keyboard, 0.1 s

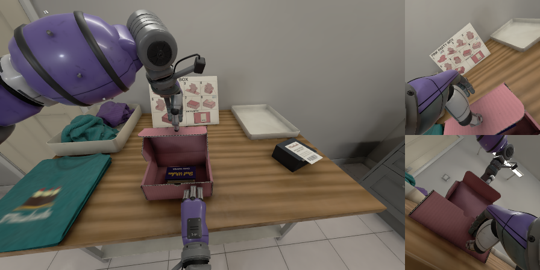R -39 423 235, -5 57 82, -3 -82 57, 16, tips 15 32 125, 21 62 125, 4 63 125, -13 63 121. L -77 213 362, 1 99 -13, 7 -13 -99, 50, tips 15 -14 124, 21 -79 125, 4 -79 125, -13 -80 121. Base. Camera 463, 0 59 81, 100 0 0

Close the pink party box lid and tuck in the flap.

R> x1 L> f9 x1
